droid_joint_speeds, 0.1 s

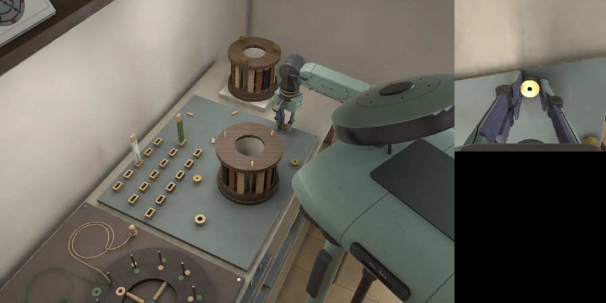R joints 85 101 -80 108 -76 96 -81, 629 -232 898, 0 0 -100, -96 -27 0, 25. Torso joints 602. Base. Camera -141 603 1916, 56 -42 -72, -60 -80 0

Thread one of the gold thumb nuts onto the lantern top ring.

[0.01, 0.09, 0.20, 0.03, 0.16, 0.15, -0.36, 0.83, 0.000, 0.000, 0.000, 0.00]
